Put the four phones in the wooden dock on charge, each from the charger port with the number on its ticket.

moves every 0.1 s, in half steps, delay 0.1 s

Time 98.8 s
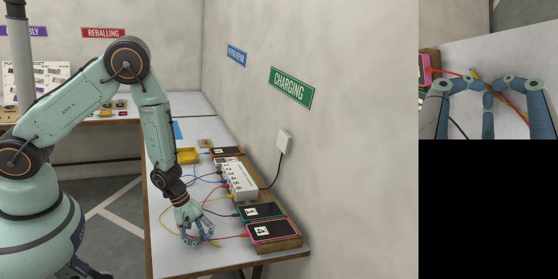C527 R505674402547585476424553537015t500485633i514508633m487507632e454535414

R503510497501520498500
R504512495
R503508497500500500500
R500502500
hold
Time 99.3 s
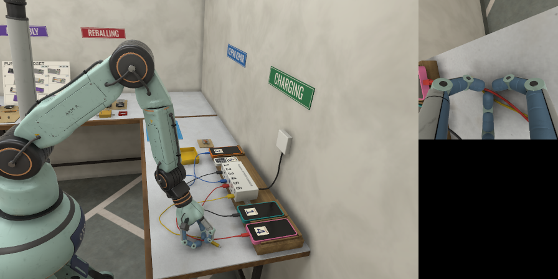C527 R505676402546585473427553544015t500485633i514508633m487507632e456537415

Rt500505500i495497500m504498500
hold
Rt500505500i495497500m504498500
Rt500505500i495497500m504498500
Rt500505500i495497500m504497500
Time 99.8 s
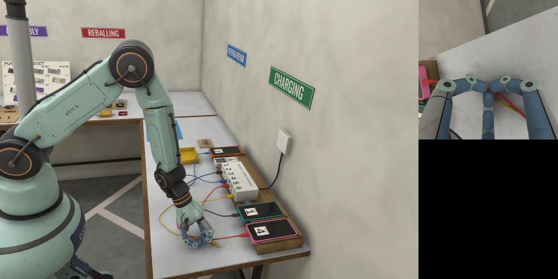C527 R505675402546585473427553544004t500491633i508505633m490506633e456537415

Rt500505499i495497499m505497499
Rt500506499i494497499m506497499
Rt500502498i498499498m504498498
Rt500505496i494497496m505497496
Rt500507495i492495494m508496494
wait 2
R509496516500502500500
R517492534500506500500
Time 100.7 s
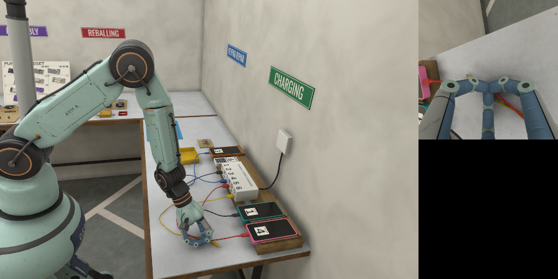C527 R506675403545585472428553544000t500493635i506504634m492505634e456537416

R522494549500510500500
R524498554500510500500
R523502547500508500500
R518506537500506500500
R509506521
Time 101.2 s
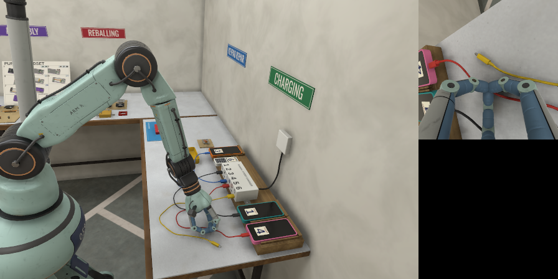C527 R512675415543585469431553549000t500493635i506504634m492505634e455540424

hold
hold
hold
R502504501t500505496i494496495m507496495
R502508501t500500497i499499497m502499497
R500502500t500494498i505502498m497502498
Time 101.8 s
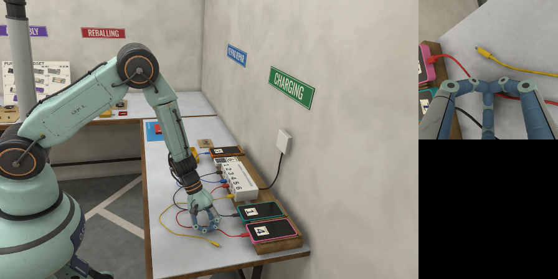C527 R512676416543585469431553550000t500493634i507504634m492505634e456541425

R500492500t500492498i506504498m495503498
R500480500t500492499i506504499
R498472499t500496500i504503500
R492476486500498500500t500499500i502501500
R487488473498496499500
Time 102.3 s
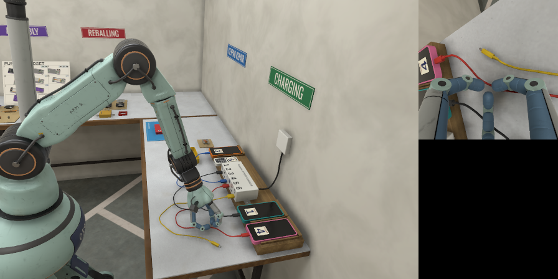C527 R511671415543585469431553549015t500484632i514508632m487507632e453537423

R483496466497492497500t500501500i499500500
R482502463497490497500
R484506468499492497500
R488510474499496497500
R492506486
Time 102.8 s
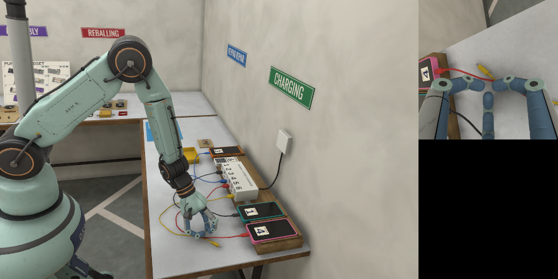C527 R507672407548583471429556544014t500485632i513508632m487508632e454536419

R498502495
R500500500500500500500
hold
R499500497
R495494490500508500500
R493488478500516500500
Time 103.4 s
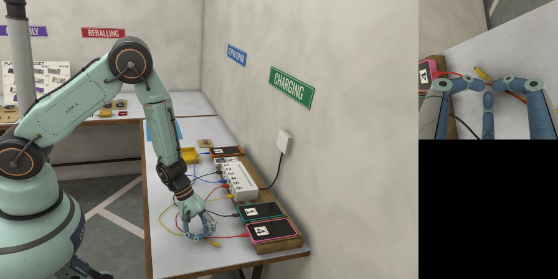C527 R507672405547583470430556545014t500485632i513508632m487508632e454536418

R489490462500522500500
R487496450500526500500
R485504449500526500500
R485512454500522500500
R492520471500512500500
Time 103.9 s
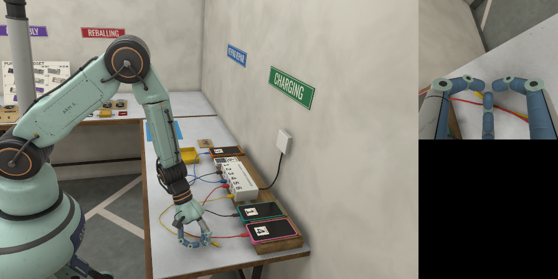C527 R503671393540583460442556559014t500485632i513508632m487508632e454535414

R499522487
R504516501
R508510512500496500500
R512504519500490500500
R515502527500484500500
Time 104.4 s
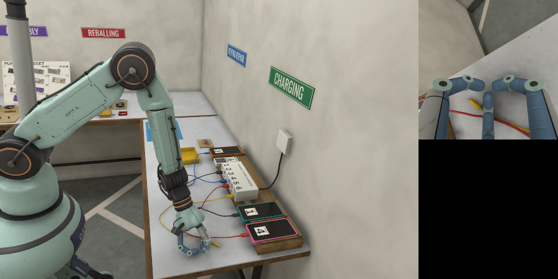C527 R504675393540583461441556558014t500485632i513508632m487508632e457539414

R516500530500484500500
R517500528500484500500
R517500528500484500500
R517500528500482500500
R515500523500484500500
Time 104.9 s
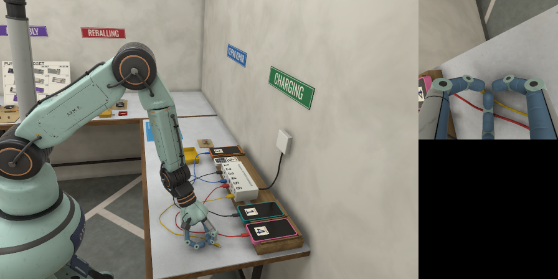C527 R509675401546583468432556548014t500485632i513508632m487508632e457539417

R513502518500486500500
R510506508
R506508500
R504510500
R503508499
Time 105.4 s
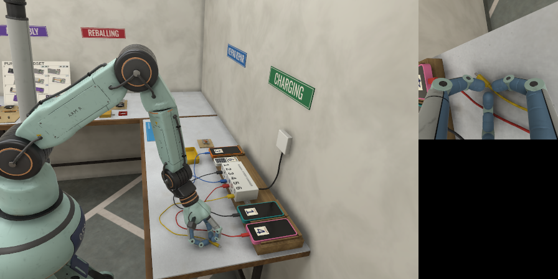C527 R511677404548583470430556544014t500485632i513507632m487507632e458541417

R501506498i500500501m500500501
Rm500501501
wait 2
R503506499t500505500i496499500m504499500
hold
Rt500505500i496499500m504499500
Rt500505500i496499500m504499500
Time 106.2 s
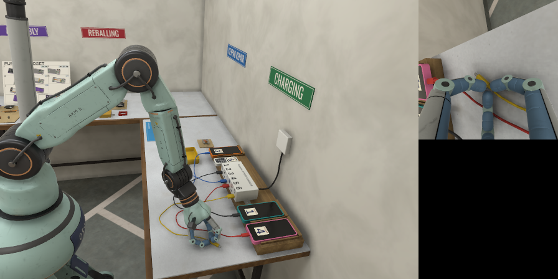C527 R511677404547583471429556544007t500489632i510505632m489505632e458541417

Rt500499500i496499500m504499500
Rt500499500i500501500m504498500
Rt500501499i498499498m502499498
Rt500504498i495498496m504498496
R501502498
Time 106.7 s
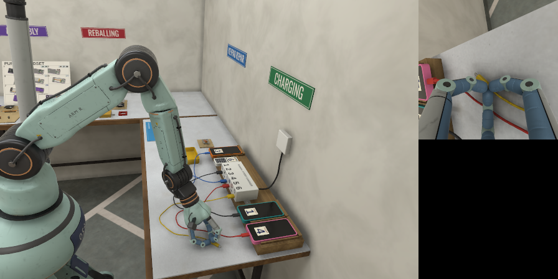C527 R511677404548583471430556544004t500490632i510504632m492504633e458541417

R501498498i495498497
R500492500t500503499
R500484500
R500478500
R498472499
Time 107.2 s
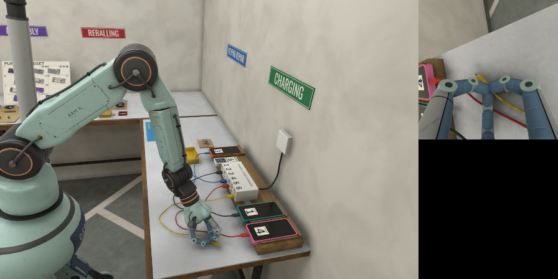C527 R512675404548583471430556544001t500493631i509504632m491504632e456538417

R498464499
R500458500
R500466500
R500484500
hold
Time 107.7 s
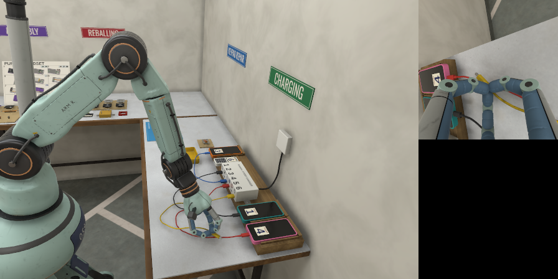C527 R511666404548583471430556544001t500493631i509504632m491504632e451532416

hold
hold
R498478510499498497500
R495456526496494494500
R489446547493490489500
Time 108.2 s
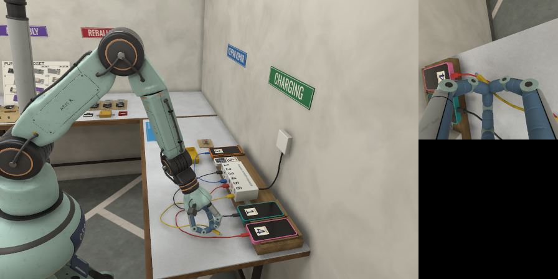C527 R511661406550581471430558542001t500493631i509504632m491504632e448529417

R485448567491488484500
R483452583491484479500
R480458593490480477500
R478464598490478475500
R479472601492478476500
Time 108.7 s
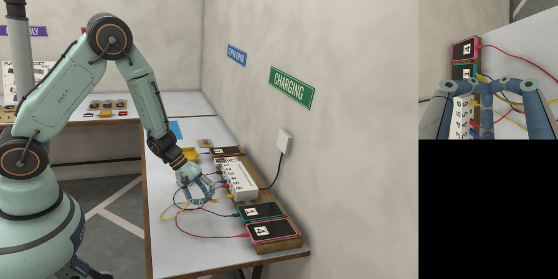C527 R507648429569567473437574525001t500493631i509504632m491504632e438524428

R480480604495476479500
R480488604496474481500
R480492604499472487500
R480498604500472494500
R480502604500474500500
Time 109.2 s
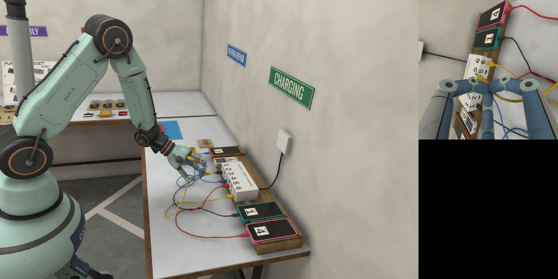C527 R501644458583555490445583508001t500493631i509504632m491504632e433526441

R479508605502474507500
R480514604501474513500
R483522601499474519500
R486530599499476521500
R487540596498478523500
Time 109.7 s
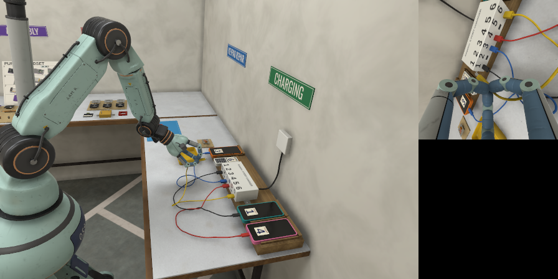C527 R496649487575565508435576494001t500493631i509504632m491504632e430529449

R494552590498478523500
R504560579499482521500
R518562558498486516500
R531556537498490510500
R535538522500494506500
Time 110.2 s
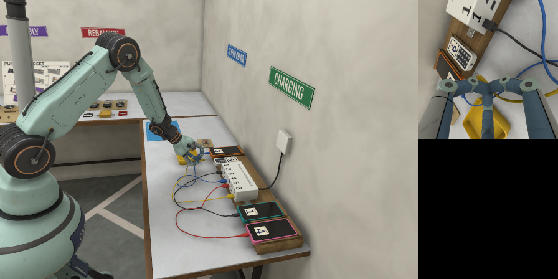C527 R498665506562577516425564482001t500493631i509504632m491504632e436541458

R532520510
R520510503
hold
hold
hold
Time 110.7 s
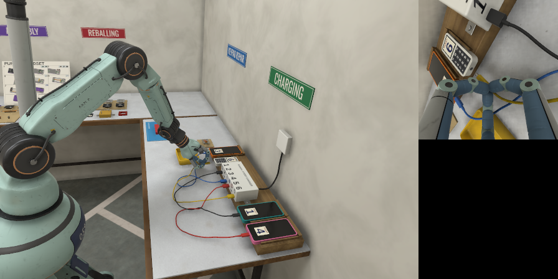C527 R503668507561578517425563481001t500493631i509504632m491504632e438545458

R507498503499502497500
R516498504497506497500
R516500504
R511500504
R509498504
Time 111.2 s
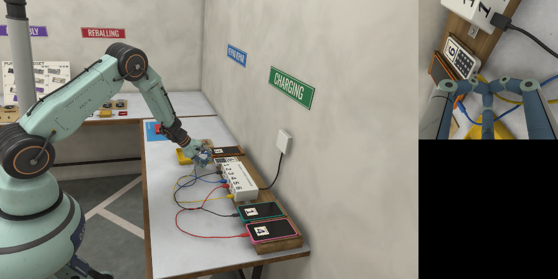C527 R506668508562577514425564482001t500493631i509504632m491504632e439547459

R508500501
R506500500
hold
hold
hold
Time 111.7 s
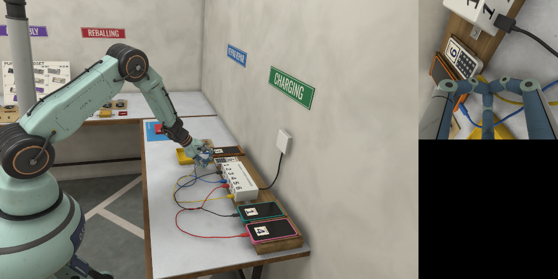C527 R507668508562577514425564482001t500493631i509504632m492504632e439547459

R506500502
R510500502
R512500502
R514500503
R516500504
R516502504m505497497
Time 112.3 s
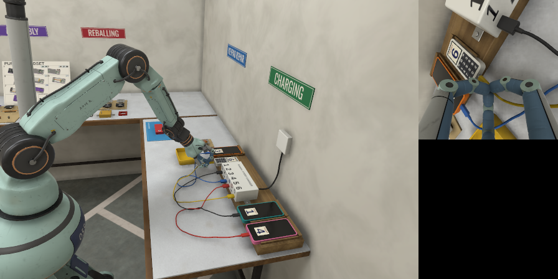C527 R509667509562577514425564482001t500494630i509505632m491505632e440548459

R512502502
hold
hold
R504500501m504496497
R500500500t500497502i498498498m502498498
Rt500493502i502500499m498500499
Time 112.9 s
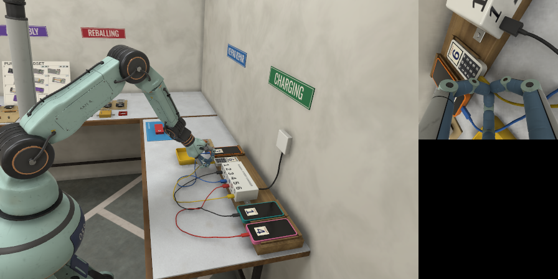C527 R509667509562577514425564482002t500494630i509506632m491506632e440548459

R498500499t500491503i504502500m496502500
R493498497t500493502i504502501m495502501
R486496497m497501501
R482488495
R479476494
